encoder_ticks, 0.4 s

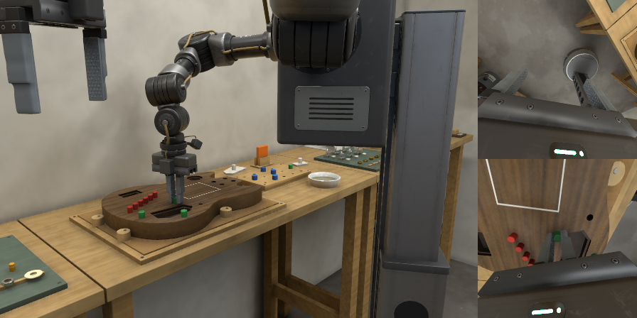R joints 88 16 -113 108 -67 -9 102, 445 -122 76, 0 0 -100, -98 20 0, 14. L joints 3 132 5 131 -65 36 140, 323 461 403, 0 0 -100, 0 -100 0, 110. Torso joints 833. Base. Camera 33 863 443, 23 -94 -24, -97 -23 -1
3050,2231,757,3277,1281,1945,3211,14,2081,3553,2110,3535,1313,2458,3641,110,833,0,0,2048

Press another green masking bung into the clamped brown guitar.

3051,2230,758,3279,1280,1942,3214,29,2079,3553,2111,3535,1313,2457,3642,110,834,0,0,2048
